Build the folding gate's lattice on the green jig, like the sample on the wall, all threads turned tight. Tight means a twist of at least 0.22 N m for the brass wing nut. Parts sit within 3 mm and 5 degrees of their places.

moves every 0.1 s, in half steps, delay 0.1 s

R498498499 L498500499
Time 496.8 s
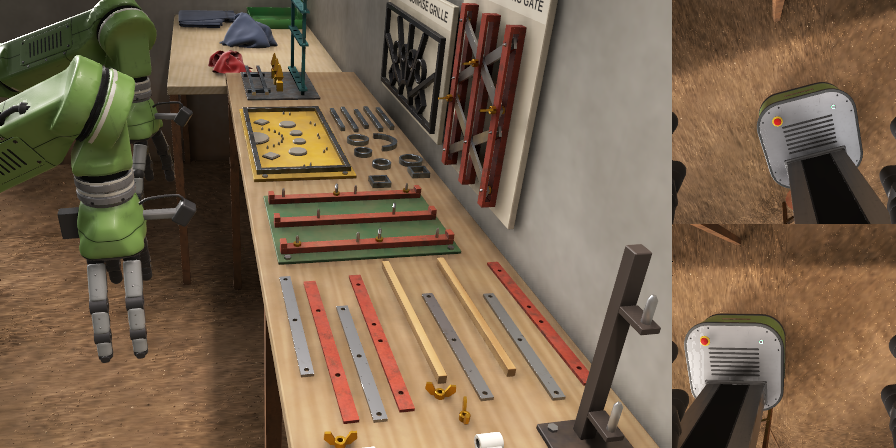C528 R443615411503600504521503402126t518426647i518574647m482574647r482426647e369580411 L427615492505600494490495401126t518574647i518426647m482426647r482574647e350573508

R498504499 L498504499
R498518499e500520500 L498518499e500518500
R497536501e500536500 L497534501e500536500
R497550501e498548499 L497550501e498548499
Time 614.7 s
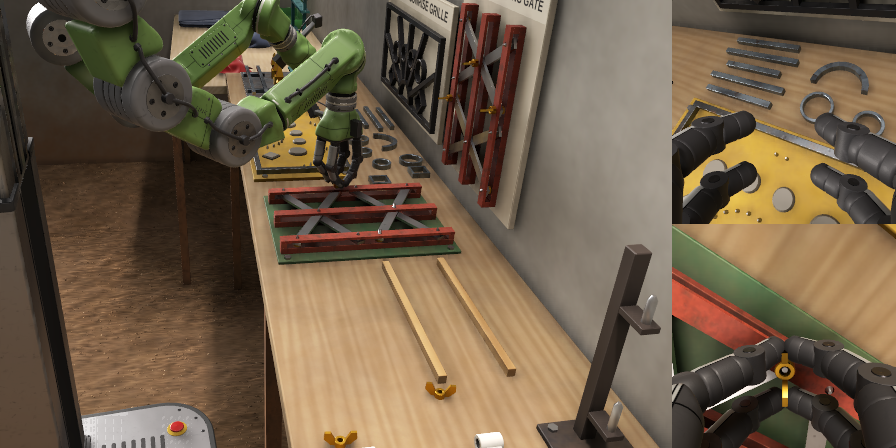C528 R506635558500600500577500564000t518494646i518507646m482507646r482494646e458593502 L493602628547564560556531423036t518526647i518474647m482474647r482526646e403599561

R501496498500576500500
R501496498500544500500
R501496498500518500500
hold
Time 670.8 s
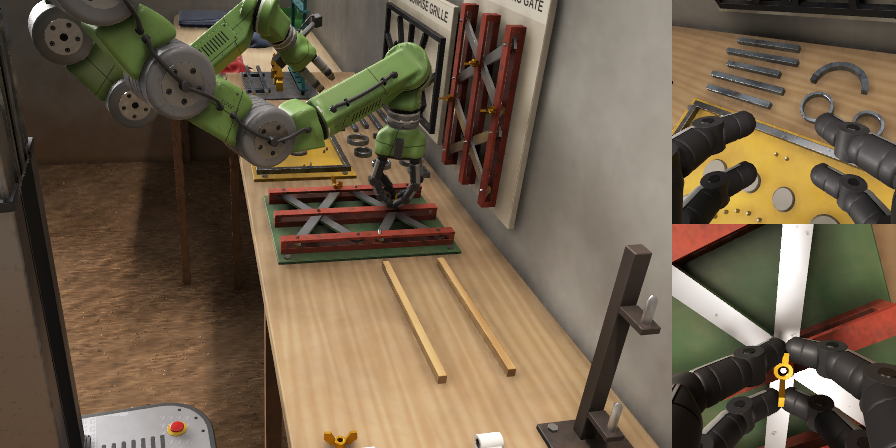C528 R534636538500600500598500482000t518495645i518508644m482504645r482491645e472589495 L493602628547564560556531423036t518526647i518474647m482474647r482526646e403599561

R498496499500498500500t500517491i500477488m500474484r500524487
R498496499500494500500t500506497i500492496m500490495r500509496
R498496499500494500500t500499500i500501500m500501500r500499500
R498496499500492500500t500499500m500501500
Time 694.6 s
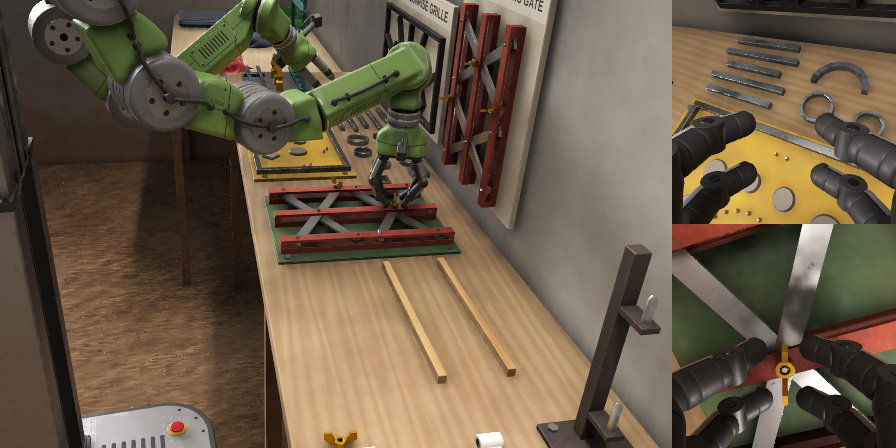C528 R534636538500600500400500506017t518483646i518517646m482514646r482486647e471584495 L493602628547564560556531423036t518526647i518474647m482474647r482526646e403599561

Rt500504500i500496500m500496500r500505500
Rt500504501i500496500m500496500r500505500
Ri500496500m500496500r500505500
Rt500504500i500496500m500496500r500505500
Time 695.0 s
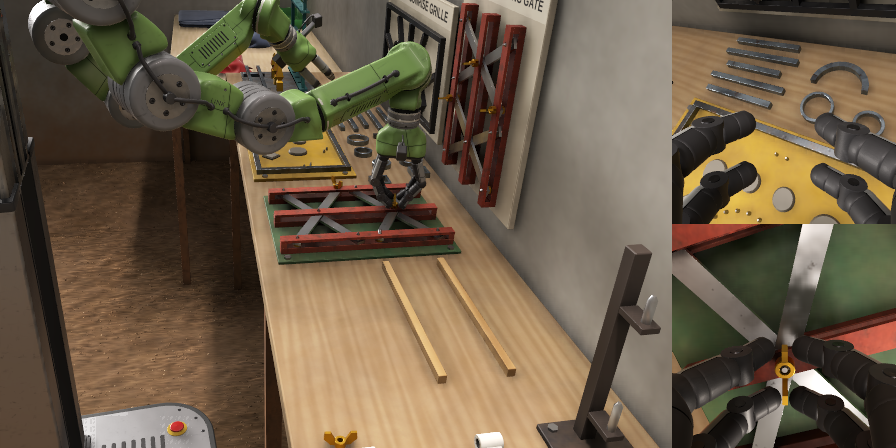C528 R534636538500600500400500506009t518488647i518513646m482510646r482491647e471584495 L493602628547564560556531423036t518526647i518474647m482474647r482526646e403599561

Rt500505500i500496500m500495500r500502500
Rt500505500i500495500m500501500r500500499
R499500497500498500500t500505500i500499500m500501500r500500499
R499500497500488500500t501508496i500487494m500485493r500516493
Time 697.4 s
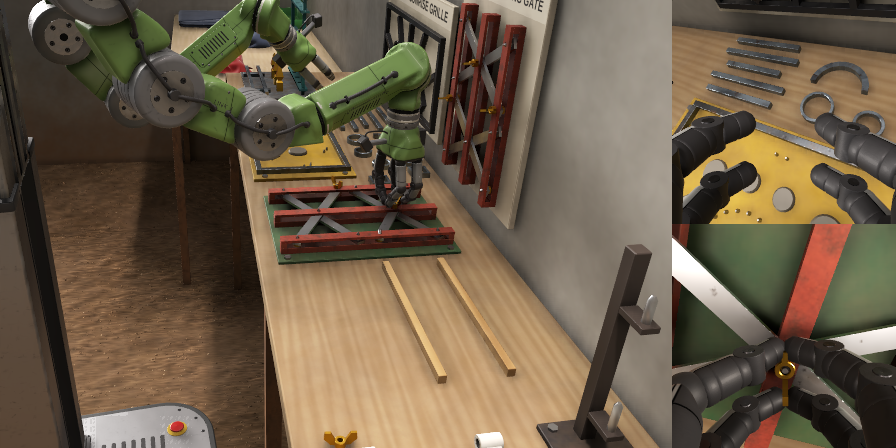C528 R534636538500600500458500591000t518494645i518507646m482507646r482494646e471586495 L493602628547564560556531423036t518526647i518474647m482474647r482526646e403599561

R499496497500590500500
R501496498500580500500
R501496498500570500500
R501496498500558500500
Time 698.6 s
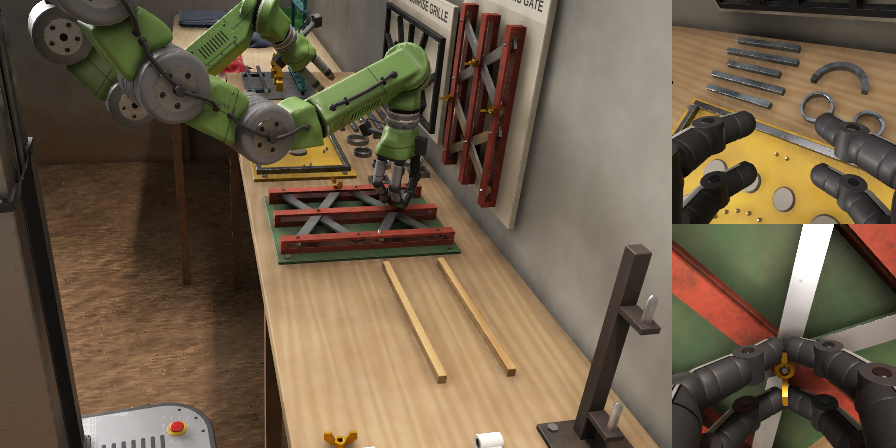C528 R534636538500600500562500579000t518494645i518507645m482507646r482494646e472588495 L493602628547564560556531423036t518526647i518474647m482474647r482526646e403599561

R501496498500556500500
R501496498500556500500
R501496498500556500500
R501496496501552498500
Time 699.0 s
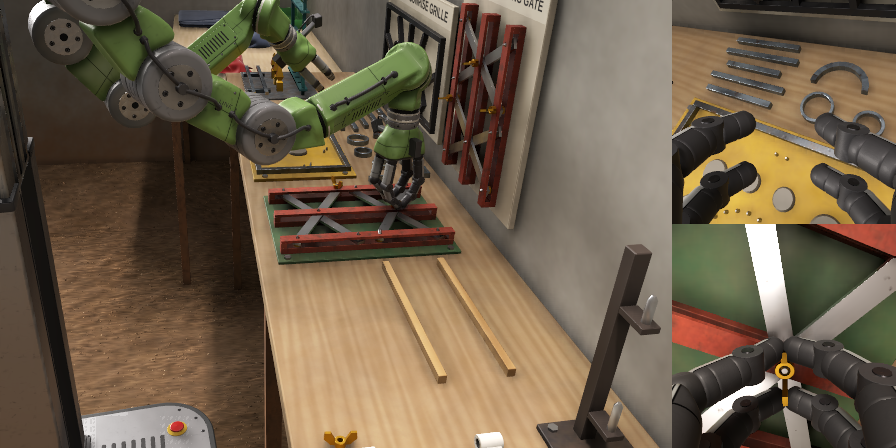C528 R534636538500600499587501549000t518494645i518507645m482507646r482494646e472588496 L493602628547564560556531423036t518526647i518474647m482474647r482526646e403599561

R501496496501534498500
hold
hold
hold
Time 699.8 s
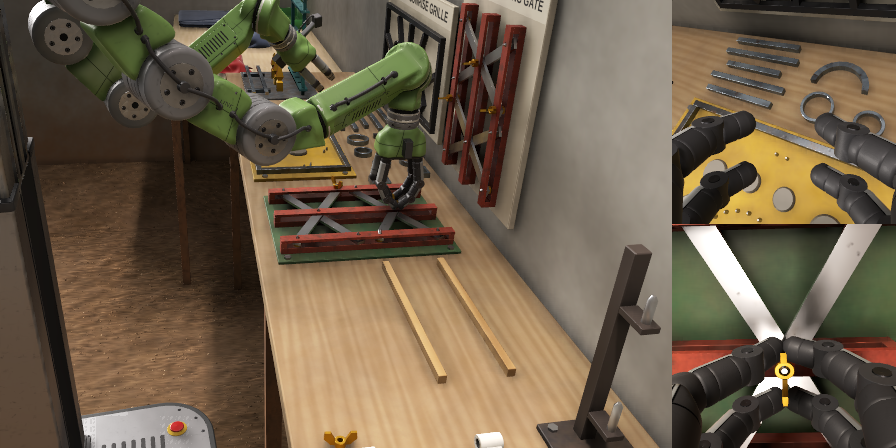C528 R534636538500600499599500513000t518494646i518507645m482507646r482494646e472588496 L493602628547564560556531423036t518526647i518474647m482474647r482526646e403599561

R499496496501542498500
R499496496501540498500i501468479r501535477
R499496496500526500500i501468479m501464475r501535477
hold
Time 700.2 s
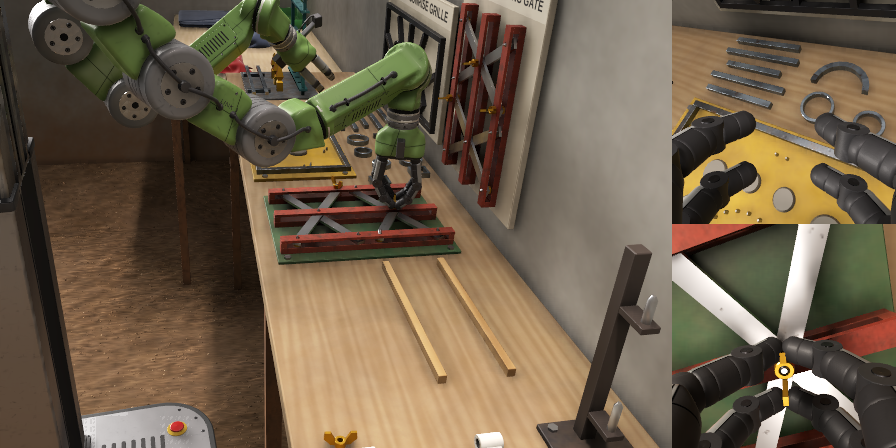C528 R534636538500600500599500485000t518493646i518506645m482507646r482494646e472589495 L493602628547564560556531423036t518526647i518474647m482474647r482526646e403599561

hold
R499496496500498500500t500519490i501475485m501471483r501527484
R499496497500496500500t500506497i500491496m500489496r500510496
R499496497500494500500t500499500i500501500m500501500r500499500
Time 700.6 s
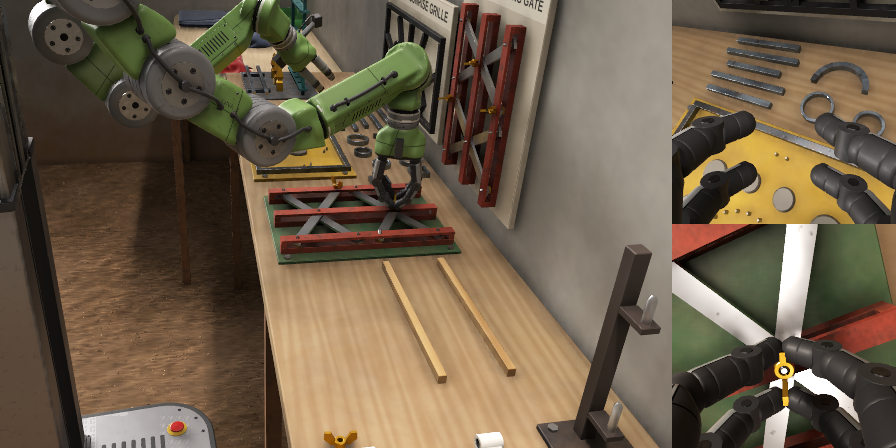C528 R534636538500600499599500484000t518493646i518506645m482507646r482494646e472589496 L493602628547564560556531423036t518526647i518474647m482474647r482526646e403599561

R499498497503492499500t500499500
R499498497502490501500t500499499i500501499m500502499r500499499
R499498497500482500500t500498499i500501499m500502499r500499499
R498498499500462500500t500494500i500505500m500506500r500494499
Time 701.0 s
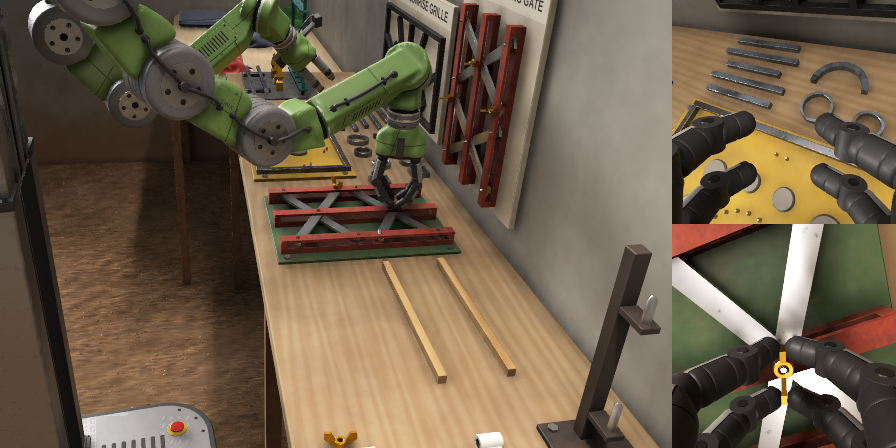C528 R534636538500600500599500489002t518491646i518509646m482509646r482491647e472589495 L493602628547564560556531423036t518526647i518474647m482474647r482526646e403599561

R496500499500440500500t500489501i500513500m500511500r500487499
R497498497500416500500t500488501i500517501m500513501r500484499
R499498497500396500500i500512501r500489500
R499498497500386500500i500505500r500496500
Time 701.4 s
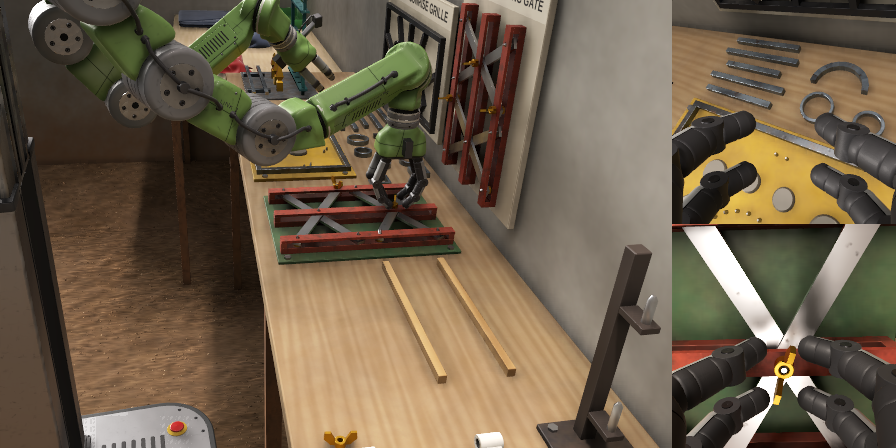C528 R534636538500600500596500528024t518480646i518520646m482519646r482479646e472588495 L493602628547564560556531423036t518526647i518474647m482474647r482526646e403599561

R499500497500384500500i500499500m500502500
R496500499500384500500i500499500
R498498499500386500500
R498498499500384500500
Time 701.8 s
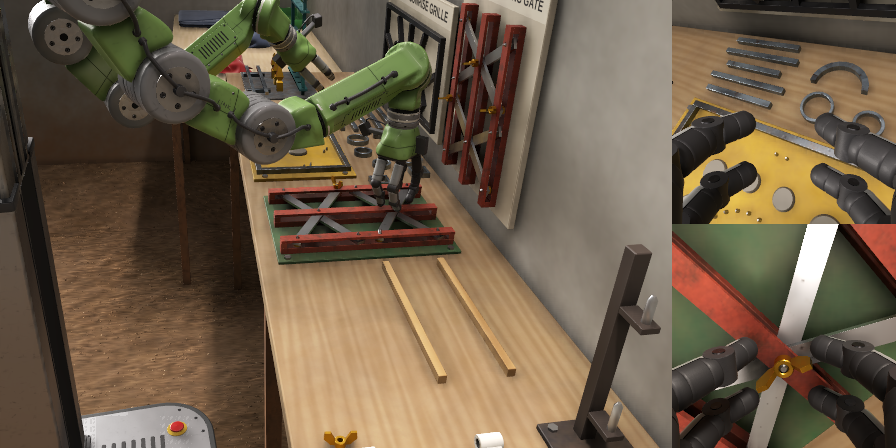C528 R534636538500600500546500589032t518476647i518524646m482524647r482475646e472588495 L493602628547564560556531423036t518526647i518474647m482474647r482526646e403599561

R499498497500384500500
R499498497500384500500
R499498497499388502500
R499498497499404502500
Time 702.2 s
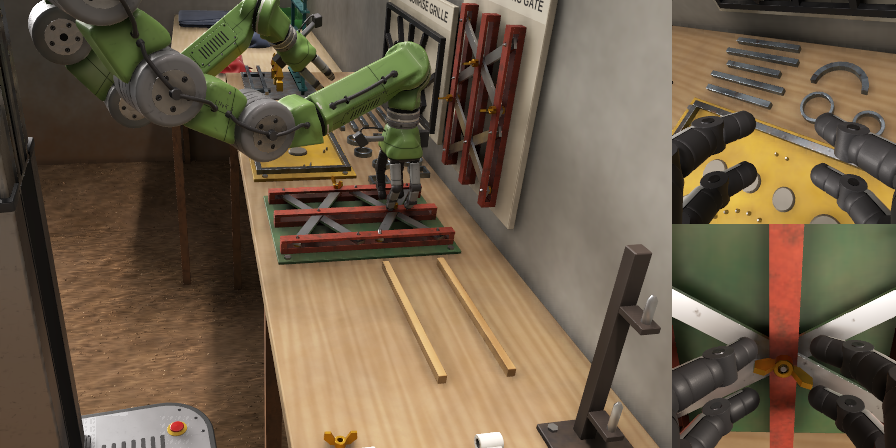C528 R534636538500600500457500590032t518476647i518524646m482524647r482475646e471586495 L493602628547564560556531423036t518526647i518474647m482474647r482526646e403599561

R499498497500424500500r500501501
R498498499501456498500
hold
R496498499500498500500
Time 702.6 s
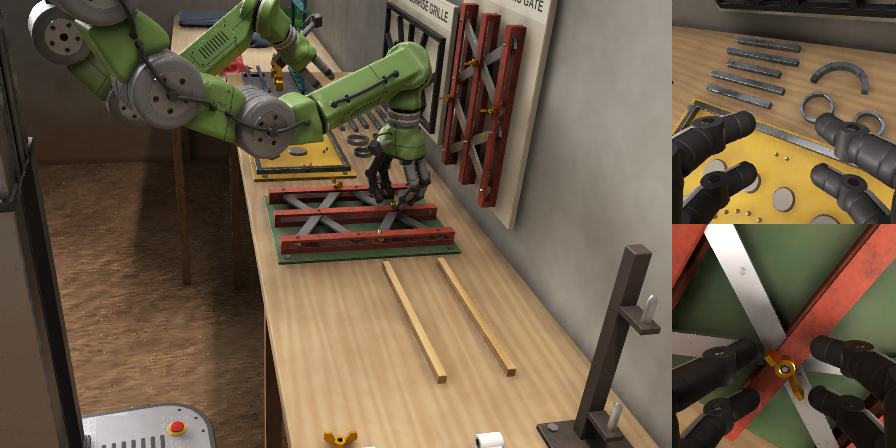C528 R534636538500600500423500563032t518476647i518524646m482524647r482476647e471585495 L493602628547564560556531423036t518526647i518474647m482474647r482526646e403599561

hold
R499500497
R499500497500494500500t500503500i500498500m500497500r500504500
R499498497500468500500t500505500i500495500m500495500r500506500
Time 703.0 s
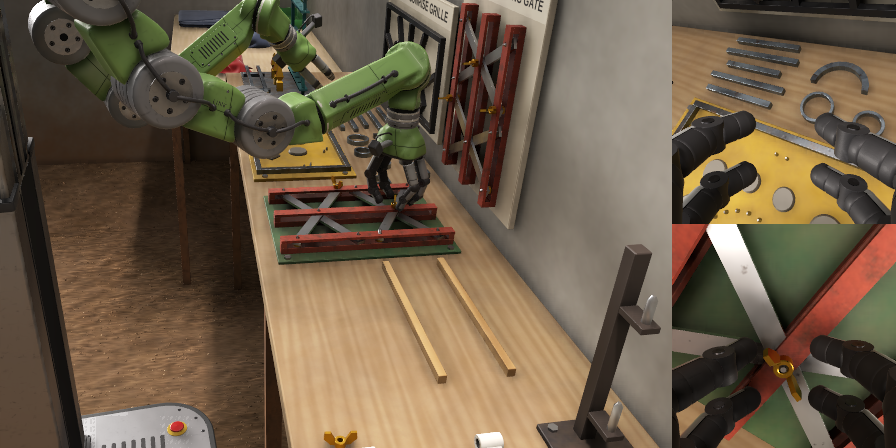C528 R534636538500600500422500562032t518477647i518524646m482524647r482476647e471585495 L493602628547564560556531423036t518526647i518474647m482474647r482526646e403599561

R499498497502438501500t500505500m500495500r500506500
R499498497502424501500t500505500i500495500m500495500r500506500
R499498497500426500500t500505500i500495500m500495500r500506500
R498498499500444500500t500505500i500495500m500495500r500506500
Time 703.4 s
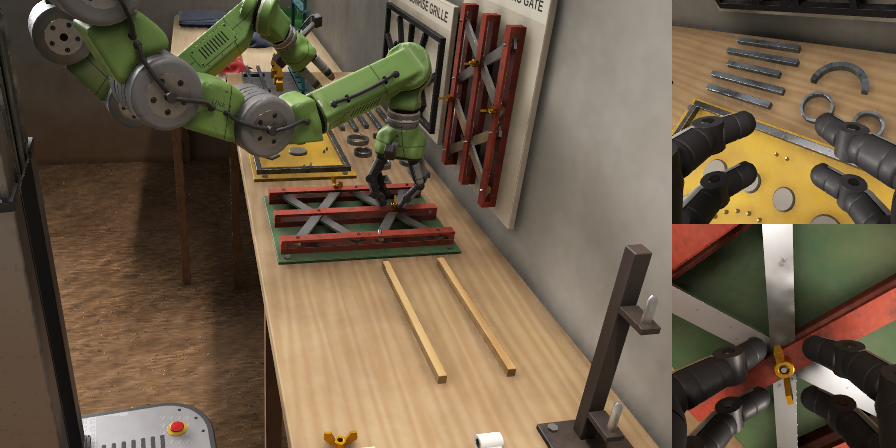C528 R534636538500600500402500519018t518484647i518518646m482517647r482484647e471584495 L493602628547564560556531423036t518526647i518474647m482474647r482526646e403599561

R498498499500462500500t500505500i500495500m500495500r500506500
R499498497500482500500t500505500i500495500m500495500r500506500
Rt500505500i500495500m500495500r500506499
R497498497t500505500i500495500m500495500r500507499
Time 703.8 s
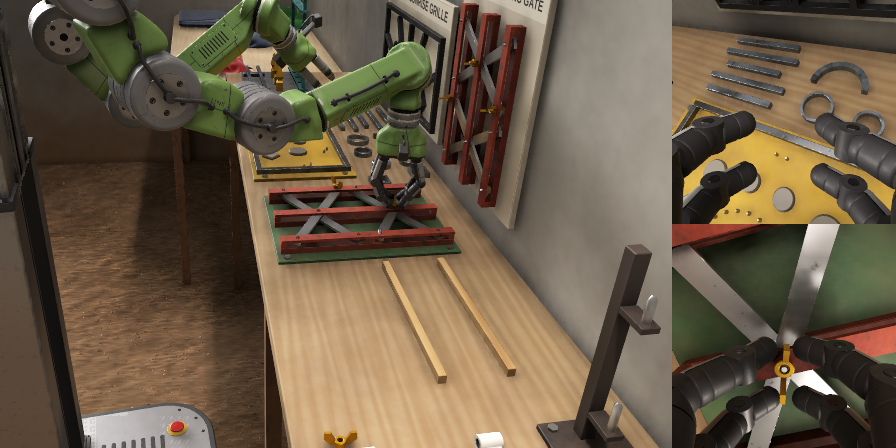C528 R534636538500600500400500502006t518490647i518512647m482511647r482490647e471584495 L493602628547564560556531423036t518526647i518474647m482474647r482526646e403599561

Rt500505500i500495500m500494500r500501499
Rt500504500i500500499m500494500
Rt500505497i500492496m500492496r500511495
Rt500514492i500478489m500480488r500526487
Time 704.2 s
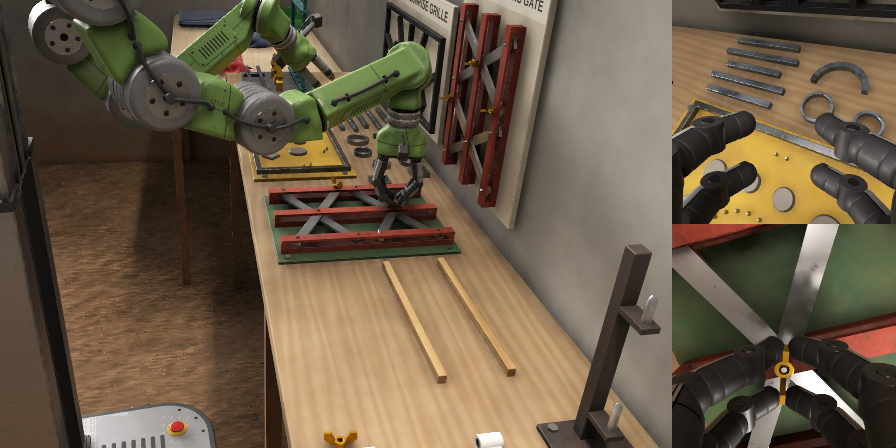C528 R534635538500600500400500502001t518494647i518510646m482506647r482490647e471584495 L493602628547564560556531423036t518526647i518474647m482474647r482526646e403599561

Rt500523485i500467479m500469478r500537476
Rt500524485i500465478m500467477r500538474
Ri500466478m500468477
Rr500537475
hold
R498496499500508500500
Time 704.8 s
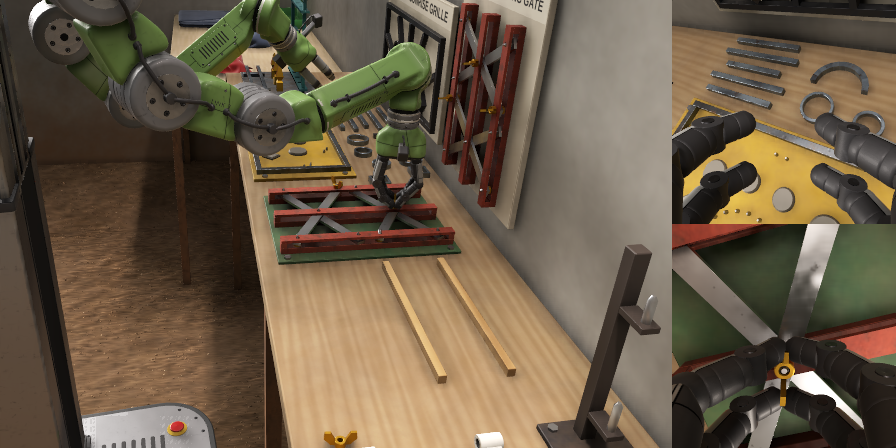C528 R534636538500600500400500502000t518495645i518508645m482505645r482492646e471584495 L493602628547564560556531423036t518526647i518474647m482474647r482526646e403599561

R498496499500522500500
R496496499501548498500
R496496499501572498500
R496496499500580500500i500469480m500465476r500533477
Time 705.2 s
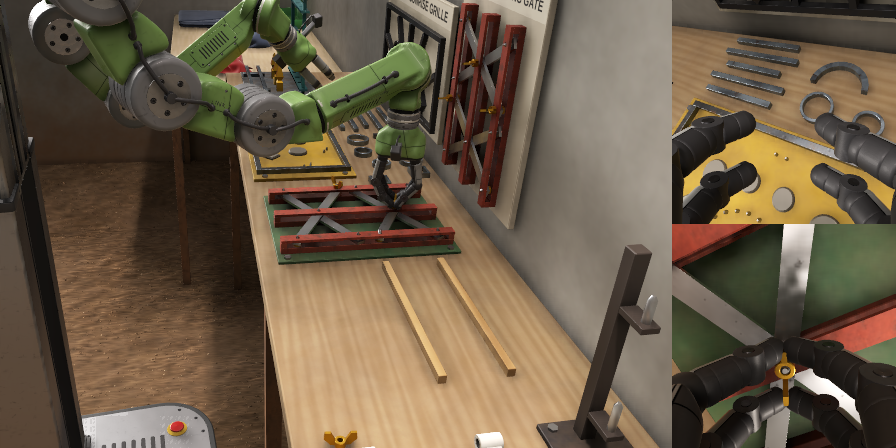C528 R534636538500600500403500525000t518494646i518507645m482508646r482495646e471584495 L493602628547564560556531423036t518526647i518474647m482474647r482526646e403599561

R498496499500572500500
R498496499500560500500
R498496499500548500500
R498496499502530501500t501526484i500471482r500531479
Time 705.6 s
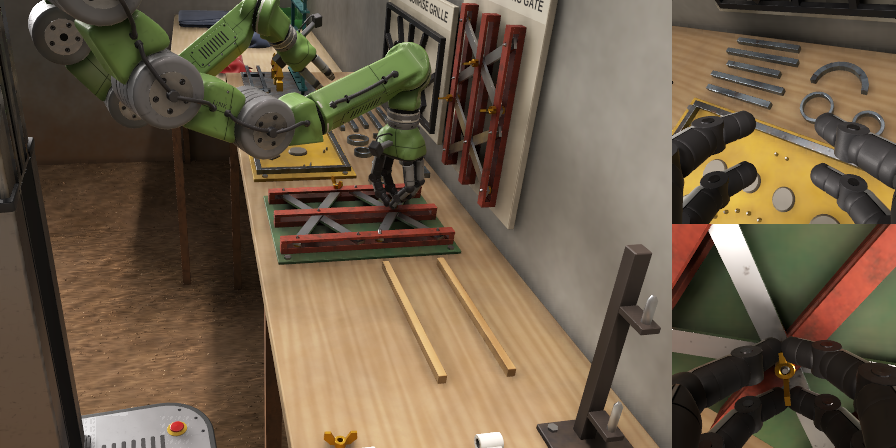C528 R534636538500600499426500568000t518492646i518505645m482509646r482496646e471585495 L493602628547564560556531423036t518526647i518474647m482474647r482526646e403599561

hold
hold
R498496499500500500500t501521488i500478487m500471483r500524485
R498498499500498500500t500507497i500492496m500489496r500509496
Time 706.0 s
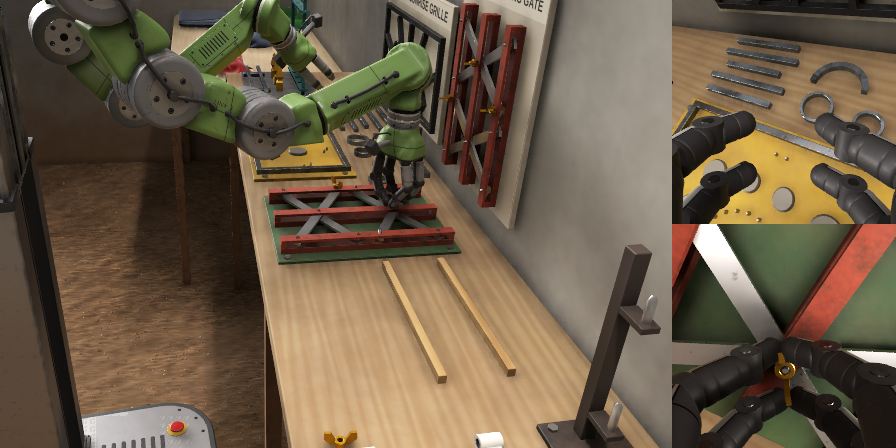C528 R534636538499600500429500571000t518492646i518505645m482509646r482496646e472585495 L493602628547564560556531423036t518526647i518474647m482474647r482526646e403599561

R498498499501498498500t500499500i500501500m500501500r500499500
R496496499501498498500t500499500m500501500
R497490497t500499500i500501500m500501500r500499500
R497480490501502498500t500498499i500502499m500502499r500499499
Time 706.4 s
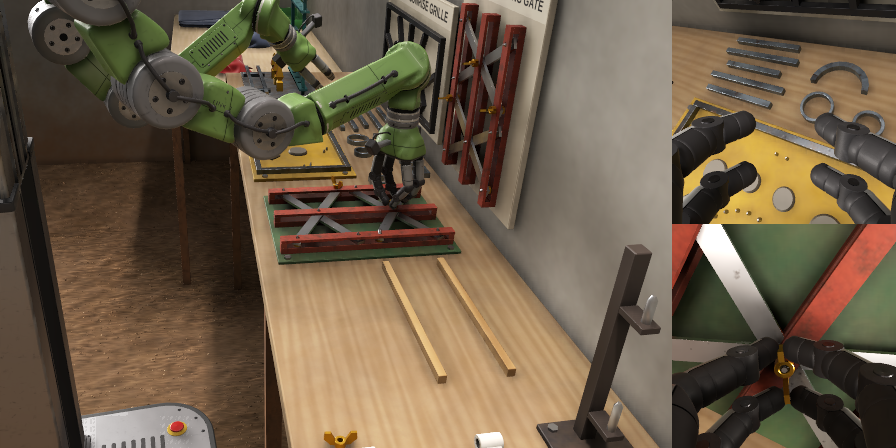C528 R534635538500600500428500569002t518490647i518507646m482511647r482493647e471586495 L493602628547564560556531423036t518526647i518474647m482474647r482526646e403599561

R494468475501504492500t500495499i500506500m500505500r500494499
R488460454501506484500t500491500i500511501m500510500r500488500
R481460430502508475500m500507500
R478464410505512468500
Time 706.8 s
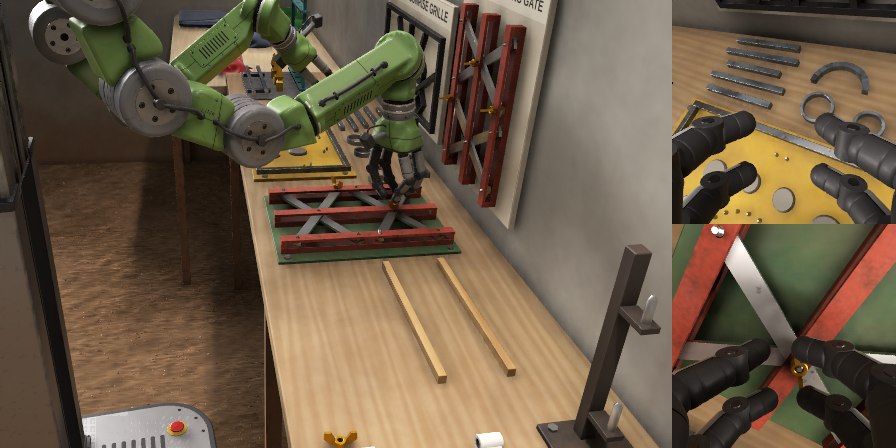C528 R533629532508600501430505571016t518483646i518515646m482518647r482486646e468588492 L493602628547564560556531423036t518526647i518474647m482474647r482526646e403599561

R477474395501514465500t501499500
R475484386500516464500
R476490384496516463500r500499500
R476494384493516464500
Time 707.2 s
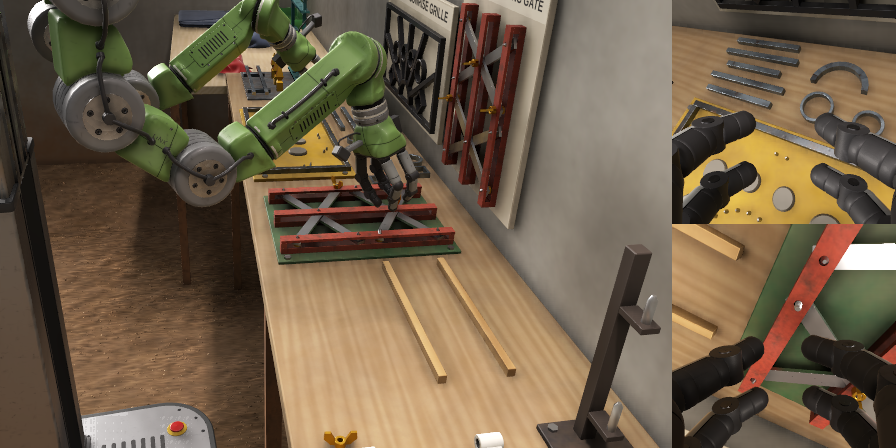C528 R528623508536593500443523579023t519481647i518519647m482520646r482481646e446601475 L493602628547564560556531423036t518526647i518474647m482474647r482526646e403599561

R475496386489518469500
R475498386488518473500
R476500384487518477500
R476500384485520482500
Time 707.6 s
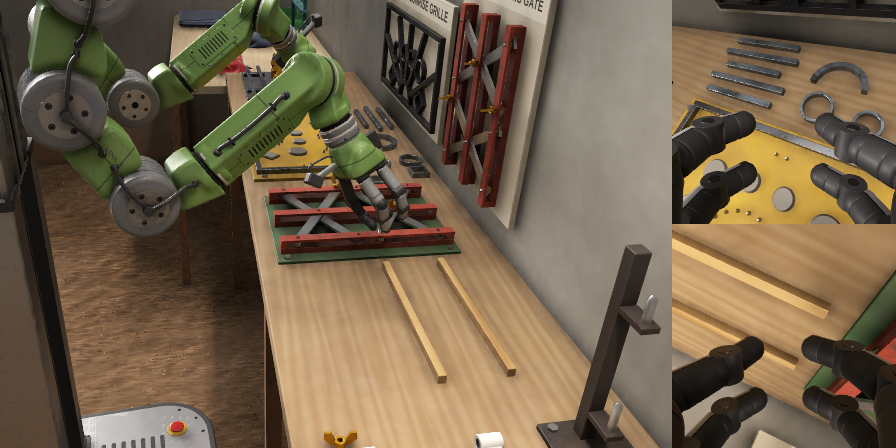C528 R524622485553584488458538582023t519481647i518519647m482520646r482480646e429606464 L493602628547564560556531423036t518526647i518474647m482474647r482526646e404599561

R478502385485520489500
R478502385483520494500
R480502385484520499500
R480502385485522506500
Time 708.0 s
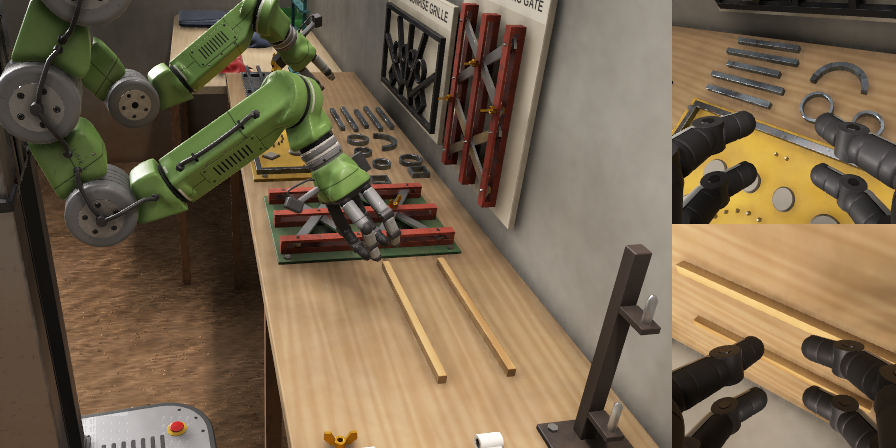C528 R520622464555579475470547583023t519481647i518519647m482520646r482480646e420607461 L493602628547564560556531423036t518526647i518474647m482474647r482526646e404599561

R480502384490522511500
R480502385493522515500
R480504384495520520500
R480506384500520523500
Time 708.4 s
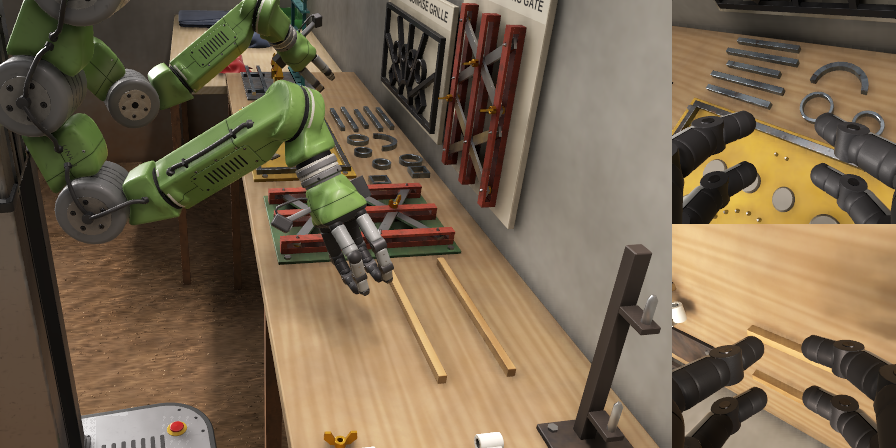C528 R515623438542582462479550584023t519481647i518519647m482520646r482480646e420606462 L493602628547564560556531423036t518526647i518474647m482474647r482526646e404599561

R480506384506520525500
R481508382512520525500
R481512382516520527500
R482518384519518525500
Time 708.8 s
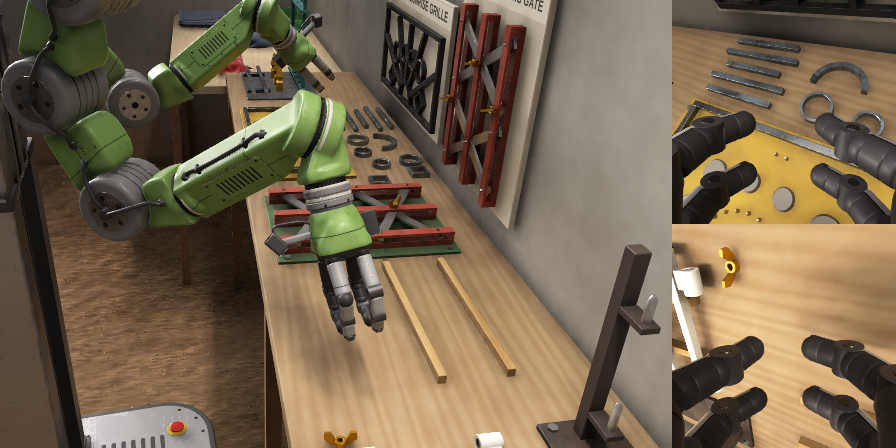C528 R512624417525590464482541589023t519481647i518519647m482520646r482480646e429604461 L493602628547564560556531423036t518526647i518474647m482474647r482526646e404599561

R483528395519516524500
R485538408519514519500
R488544430516510514500
R491544453512506508500
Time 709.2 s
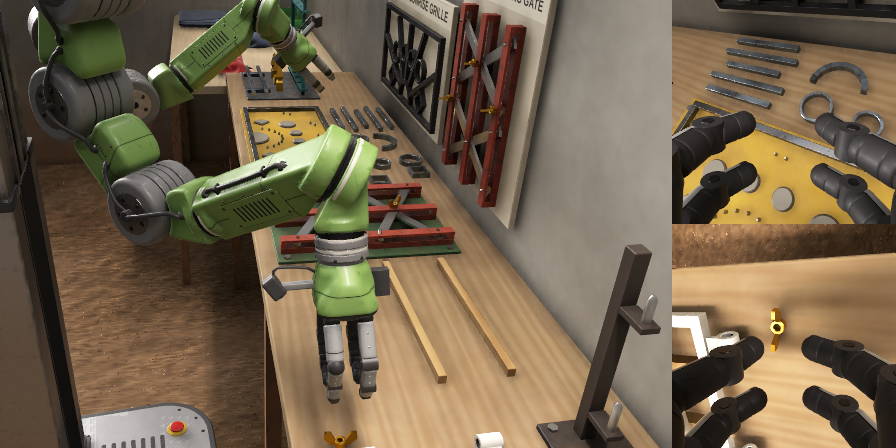C528 R508631397507597476487525596023t519481647i518519647m482520646r482480646e442600452 L493602628547564560556531423036t518526647i518474647m482474647r482526646e404599561

R493534477505504504500
R496522492
R497510501
hold
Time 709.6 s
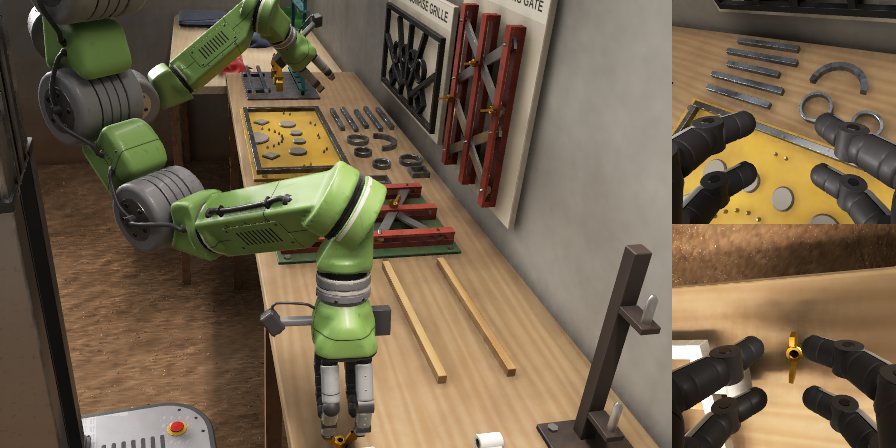C528 R507638393504598480488521597023t519481647i518519647m482520646r482480646e445600448 L493602628547564560556531423036t518526647i518474647m482474647r482526646e404599561

R497498501500500500500
hold
hold
hold
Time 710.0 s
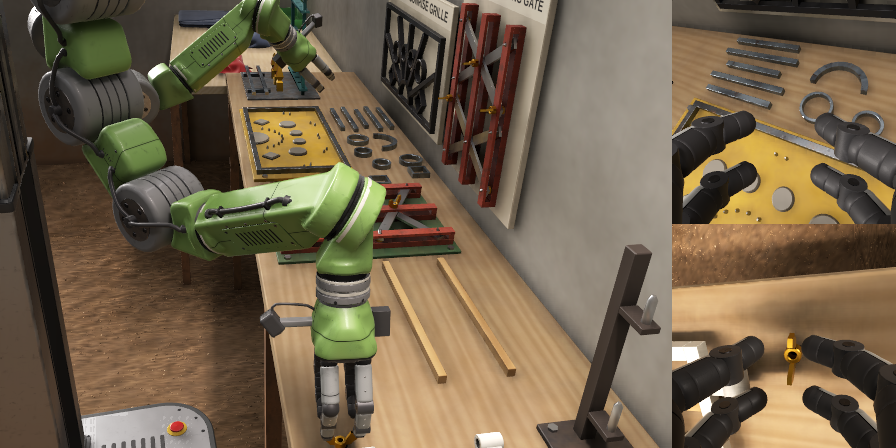C528 R507638393504598480488521597023t519481647i518519647m482520646r482480646e445601448 L493602628547564560556531423036t518526647i518474647m482474647r482526646e404599561

hold
hold
R497498503
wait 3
R497508501501504498500t500505500i500495500m500495500r500505500
